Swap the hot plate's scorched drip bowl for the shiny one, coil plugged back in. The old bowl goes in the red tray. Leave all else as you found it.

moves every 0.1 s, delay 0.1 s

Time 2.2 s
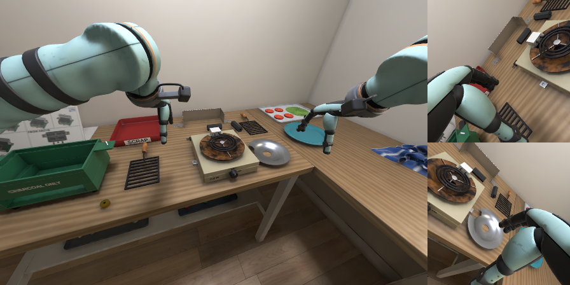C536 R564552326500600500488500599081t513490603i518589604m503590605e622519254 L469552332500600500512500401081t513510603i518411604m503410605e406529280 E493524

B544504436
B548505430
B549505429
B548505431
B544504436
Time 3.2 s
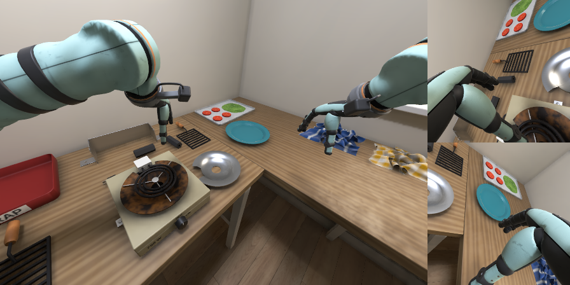C536 R565552324500600500488500599081t513490603i518589604m503590605e622519250 L469552330500600500512500401081t513510603i518411604m503410605e406528276 E493524

hold
hold
hold
hold
hold
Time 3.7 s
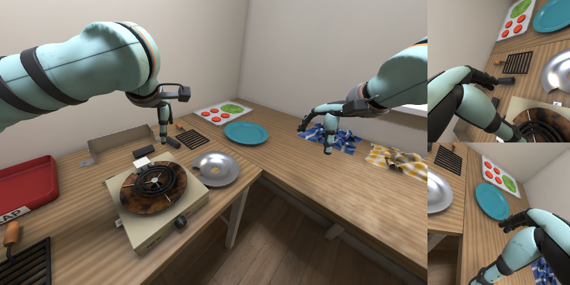C536 R565552325500600500488500599081t513490603i518589604m503590605e622519252 L469552331500600500512500401081t513510603i518411604m503410605e406528278 E493524

hold
hold
E503500
L499499499 E522503
E552507
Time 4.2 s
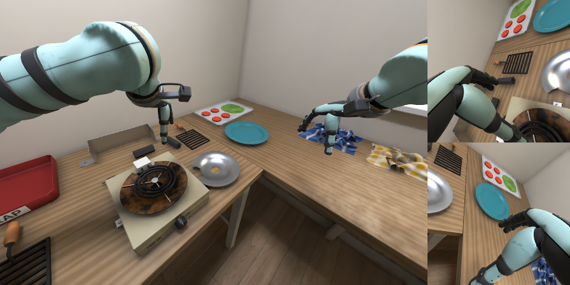C536 R567552323500600500490500600081t513490603i518589604m503590605e623519249 L472552332500600500510500400081t513510603i518411604m503410605e407528280 E495524

E583511
E602514
E601514
E580511
hold
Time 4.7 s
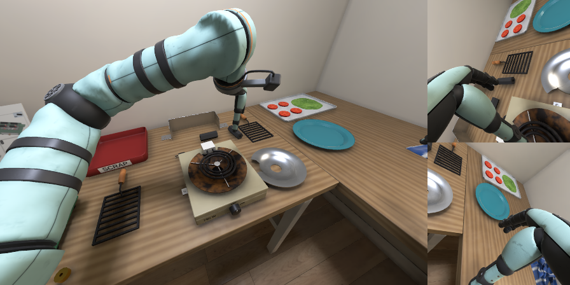C539 R605550280500600500539500592081t513490603i518589604m503590605e619518188 L526550333500600500461500408081t513510603i518411604m503410605e444527318 E524528

hold
hold
hold
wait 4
Li499500500m500511500
Li497500500m500533492
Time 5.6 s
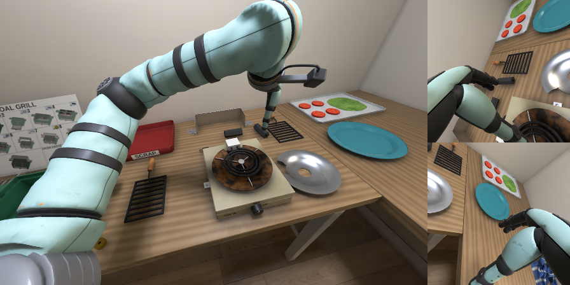C539 R607550275500600500543500590081t513490603i518589604m503590605e617518183 L530550332500600500457500410081t513510603i518411604m503411605e449527321 E526528

Li496500500m501548473
Li496500500m502541461
Lm502522465
hold
Lm500501493
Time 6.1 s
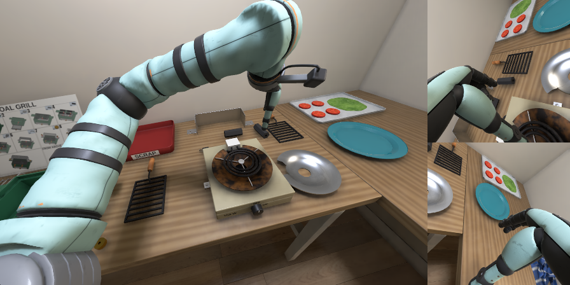C539 R607550275500600500543500590081t513490603i518589604m503590605e617518183 L530550332500600500457500410061t513510603i513412604m505463567e449527321 E526528

Lm500500498
R495499501t500504501i500496501m500496500 L494498501t500496501i500505501
R485502506500498500500m500495500 L484498506t500492500i500510497
R474505512499496500500t500504501i500495501m500495500 L473499512t500489496i500512492
R464507518499495500500t500509502i500495501m500498500 L463499517t500487490i500509489
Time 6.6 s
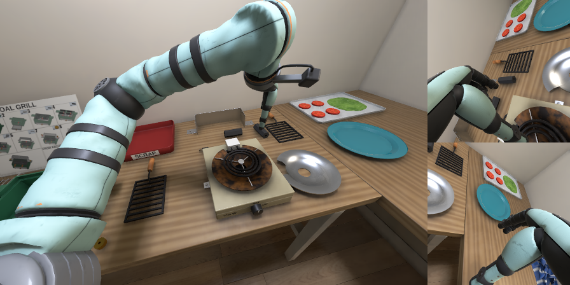C539 R603552277500600500541500591080t513493604i518585605m503586605e616515187 L526550334500600500457500410050t513505604i513421606m505463563e442528321 E526528

R458508520499494500500t500502500i500499500m500499500 L456499520t500488487i500507488
R456509521499493500500m500499500 L454498520t500488497i500507499m500500499
R456510521499494501500 L453498520t500500499i500500499
R456509520499494501500 L454499521t500499497i500500498
R456509520499493501500t500499500 L454499521t501489497i502512495m500500499
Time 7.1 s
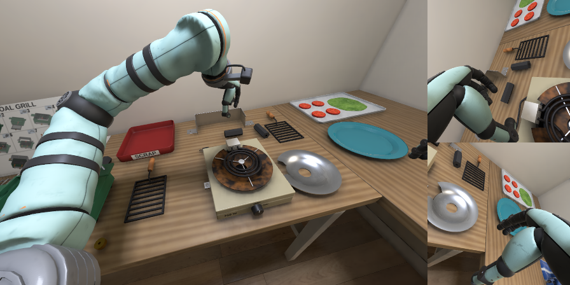C539 R581557289500600497531503595075t513496604i518583605m503584605e612506206 L503550345500600500457500410032t513491596i513430595m505463562e420532317 E526528

R456510521499493501500 L454498520t502474493i504525490m500500497e467510489
R456510521499493501500 L455498520t499503499i499498499m500500501
R456510521500493501500 L457499519t499508498i498494500
R457510521500494500500 L462498517t499515500i497484503m500500502
R457509521500494500500 L471498512
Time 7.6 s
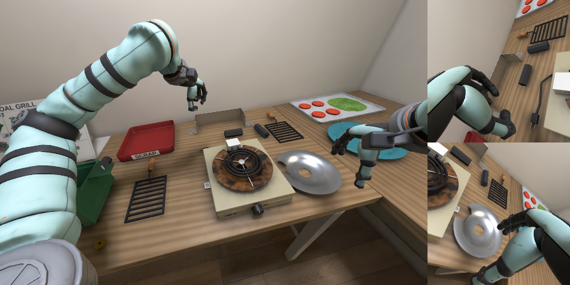C539 R557564300500600494518506598076t513495605i518584605m503584605e602502228 L478551356500600500457500410024t513486592i513436591m505463562e403536309 E526528

R458509521499493501500 L481499507
R458509521499493501500 L492498503
R458509520500494501500
R458510521500494501500
R459509521500493501500
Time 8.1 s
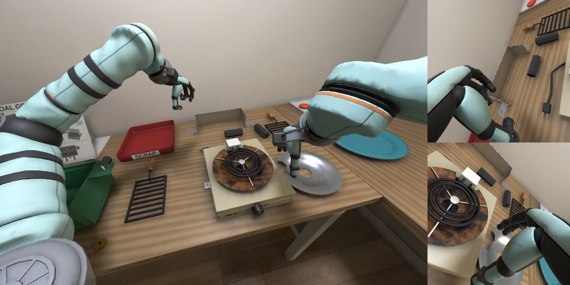C539 R533570312500600491507509599076t513495605i518584605m503584605e586505248 L472551359500600500457500410031t513491591i513431592m505463562e401536307 E526528

R460508520500494501500
R464507517500495500500
R473505513500496500500
R483503508500497501500
R493500503
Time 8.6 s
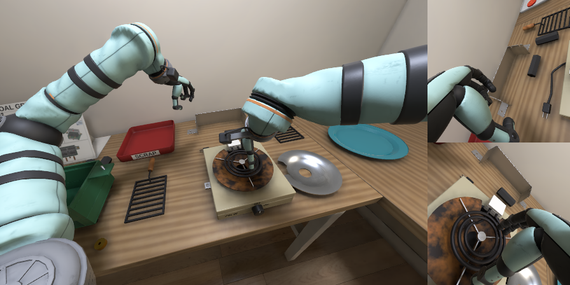C539 R514575322501599489496511599076t513495605i518584605m503584605e573510259 L472551359500600500457500410031t513491591i513431592m505463562e401536307 E526528

L501498498
R501498499501500500500
hold
hold
R501498498
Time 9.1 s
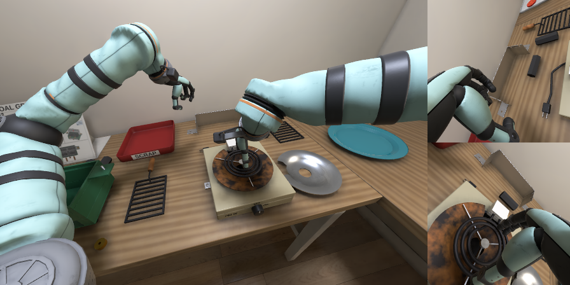C539 R513575322501599490496510599076t513495605i518584605m503584605e572510259 L472551359500600500457500410031t513491591i513431592m505463562e401536307 E526528

R502497498 L501497498
L501497497
R501497498
hold
hold
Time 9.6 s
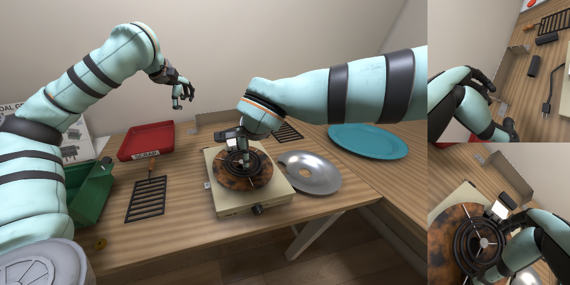C539 R514574322501599490496510599076t513495605i518584605m503584605e572510259 L472550359500600500457500410031t513491591i513431592m505463562e401535307 E526528

Li503504503m500506503
Li505510506m500503508
Lm499495514
Li503496505m499491516
Li501489504m499488516
Li501487503m499485514
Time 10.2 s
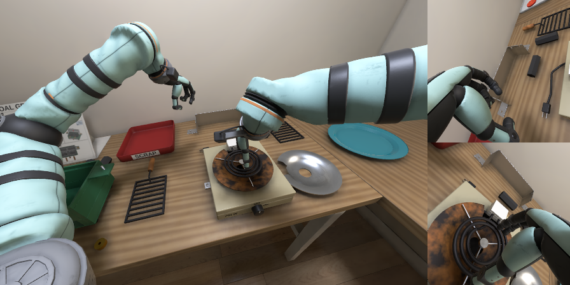C539 R514574322501599490496510599076t513495605i518584605m503584605e572510259 L472550359500600500457500410030t513491591i518435599m505461578e401535307 E526528

Li500490503m500483513
Li500491502m500480511
Li500492502m500478508
Li500491501m500479506
Li500491500m500484505
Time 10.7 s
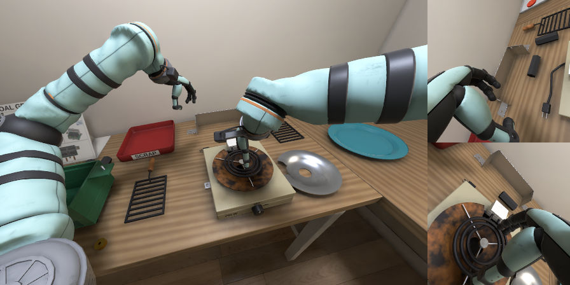C539 R514574322501599490496510599076t513495605i518584605m503584605e572510259 L472550359500600500457500410052t513491591i518419603m504433597e401535307 E526528

Li501491499m500489504
R500500498 Li501491498m500491504
R501509499 Li501491497m500491503
R501519499 Li500492497m500491502
R501524499 Lm500491502
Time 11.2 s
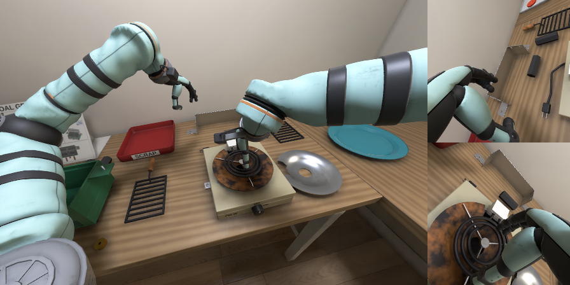C539 R514577322501599490496510599076t513495605i518584605m503584605e572512260 L472550359500600500457500410069t513491591i519404601m504414603e401535307 E526528

R502524500501500501500 Li500497499m500492501
R501520499
R501516498
R501508498
hold
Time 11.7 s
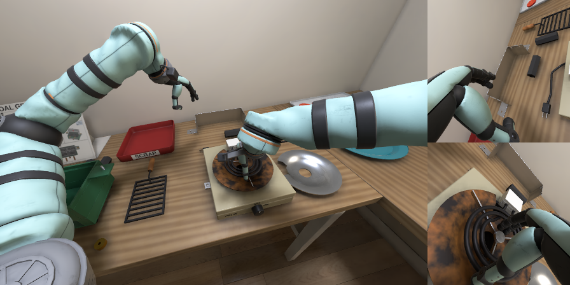C539 R514589322500600490496510599076t513495605i518584605m503584605e573517263 L472550359500600500457500410075t513491591i519400599m504405604e401535306 E526528

hold
Rt501507500i500494500m500494500
Rt501508500i500487501m500484500
Ri500487500
Ri500490500m500486500
Rt501504500i500488498m500480497
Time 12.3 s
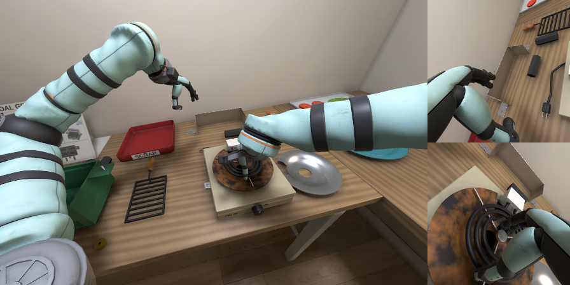C539 R514589323500600491496509599062t514500604i518573606m504576606e573517263 L472550359500600500457500410075t513491591i519400599m504405604e401535306 E526528

Rt501507500i500486497m500475495
Rt502511500i499484497m500474493
Rt502515500i499483497m499474492
Rt502519500i499482498m499474492
Rt502522499i499482498m499474491
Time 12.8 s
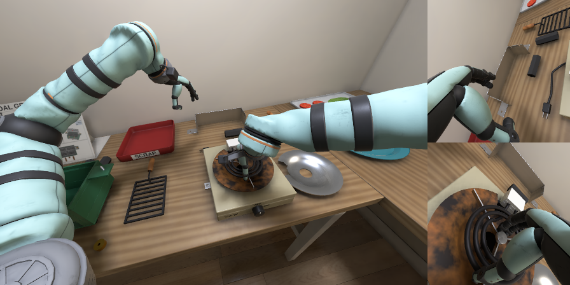C539 R514589322500600491495509599058t514499604i518568604m504570605e573517262 L472550358500600500457500410075t513491591i519400599m504405604e401535305 E526528

Rt499508501i501502501m500499500 L501497497
Rt498516500i502505501m501500500
R502499500t499522500i503506501m502500500
R502499494t500526498m502496499
R502498487t501527497i501498500m501489498
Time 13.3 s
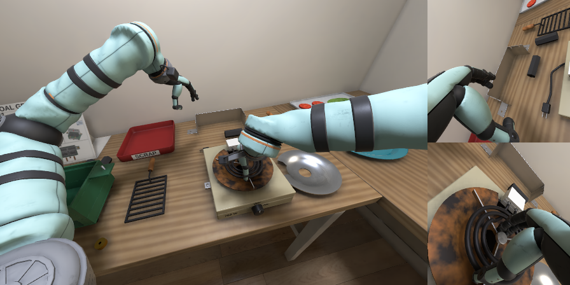C539 R514589322500600491495509599059t513502604i519573606m505574606e573516262 L472550359500600500457500410075t513491591i519400599m504405604e401535307 E526528

R503498484t501525497i499492499m500486498
R504499485
R503499490
R501498496t497496500
Rt496493500
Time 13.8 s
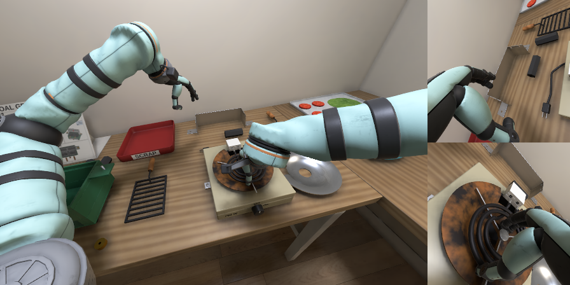C539 R515589316500600491496509600057t513506604i518576605m506576606e575514261 L472550359500600500457500410075t513491591i519400599m504405604e401535307 E526528

Rt496492500
R500496498t497498501m499491499
R501485496t499507502
R502472495t501516502i501498500 L501499497500501500500
R507462493 L504503492501504500500
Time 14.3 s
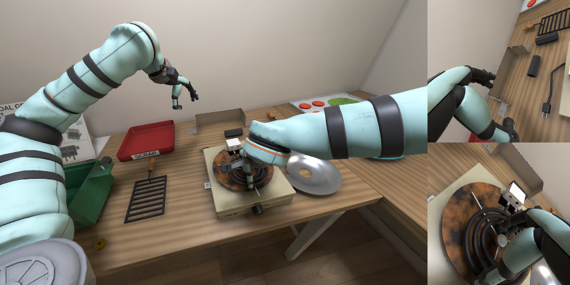C539 R515585316500600491496509599060t510495604i518568605m505567605e576511258 L472550359500600500457500410075t513491591i519400599m504405604e401535306 E526528

R515456491 L508509487501508499500
R529463491500501500500t500512501i500495500m500493499 L512514482501513499500
R542475492t500511501 L514518478501516498500
R550485494500502500500 L516520476501517498500
R553492494m499492498 L516520476501517498500
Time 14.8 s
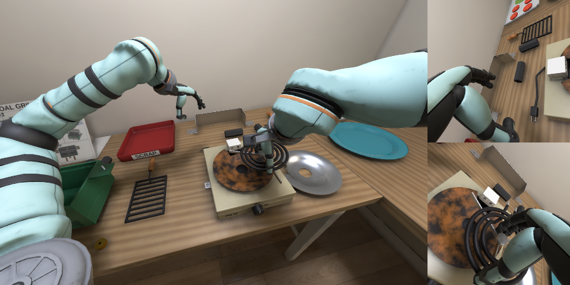C539 R533568312499600491497509600059t511498605i519569605m505569606e590505246 L478560350502600502436503423075t513491591i519400599m504405604e397538304 E526528

R553495494500502499500 L515520476501518498500
R552495495500502499500e526504475 L515520476501518498500
R551495495 L514521476501517498500
R551495494501502500500 L514521476501517498500
R553495494 L515521476501518499500
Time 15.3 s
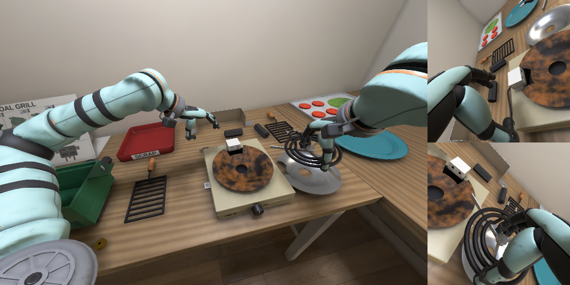C539 R558566310499600491500509600059t511497604i519569605m505569606e605508231 L485571339506600503416507445075t513491591i519400599m504405604e394543303 E526528

R553495494500502499500 L516520476501518499500
R552495495500502499500 L515519477500517498500
R552495495 L513518479500516498500
R551494494501502500500 L510515483501512499500
R550494494501503499500e508505483 L507510487501508499500
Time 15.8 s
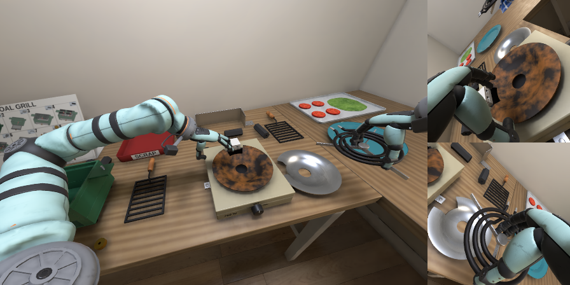C539 R587565308499600492503508600059t511497604i519569605m505569605e615514218 L493582327510600502404510475075t513491591i519400599m504405604e396551306 E526528

R535495495e502499491 L504504492500505499500
R514496497e499498498
hold
R498498500
hold
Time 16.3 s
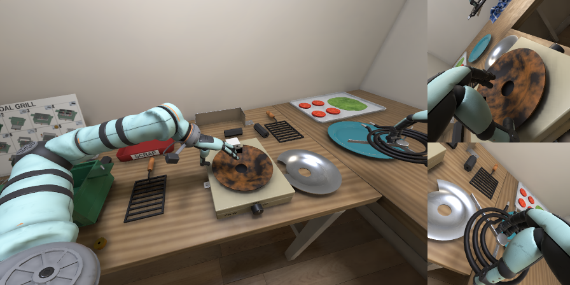C539 R599563307500600492505508600059t511497604i519569605m505569605e615513214 L495584324511599502403511480075t513491591i519400599m504405604e396552306 E526528

hold
hold
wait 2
R498498499
hold
hold
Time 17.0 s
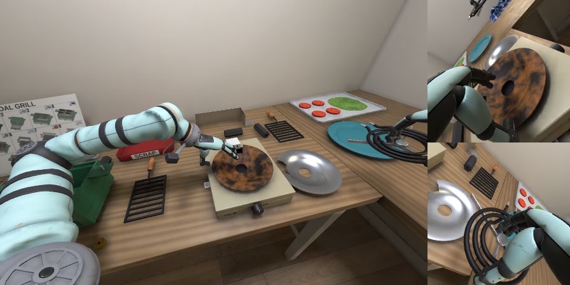C539 R599563307500600492505508600059t511497604i519569605m505569605e615513215 L495584324511599502403511480075t513491591i519400599m504405604e396552306 E526528

hold
R508497498501505500500 L498510498
R518496497501510500500 L496520497
R526495497500514500500 L497522498500500501500
R530495497500516500500 L500520499500500502500
